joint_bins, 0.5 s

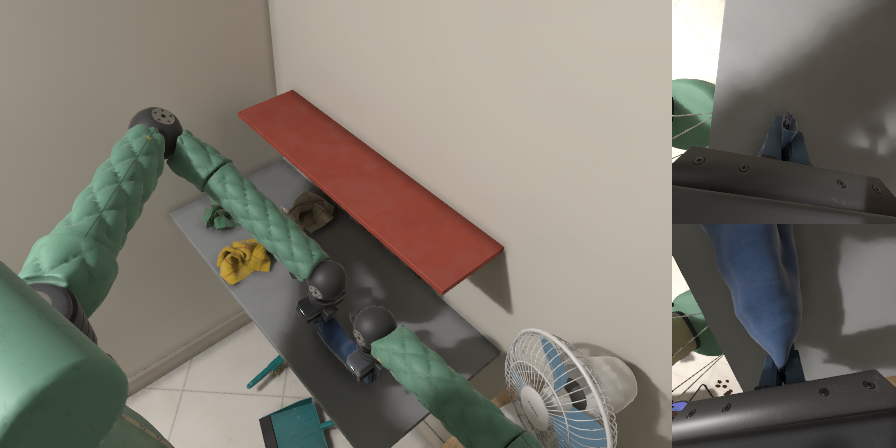R joints 74 21 -100 109 -110 81 -2, 601 96 51, 0 0 -100, 100 6 0, 6. L joints 88 55 -118 123 68 -79 -14, 589 302 51, -1 23 -97, 100 5 0, 7. Torso joints 753. Base. Camera 208 -330 1164, 39 57 -72, 82 -57 0

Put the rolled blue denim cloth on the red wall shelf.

134 129 133 133 135 134 129 9 135 132 133 134 136 120 125 12 128 128 128 128
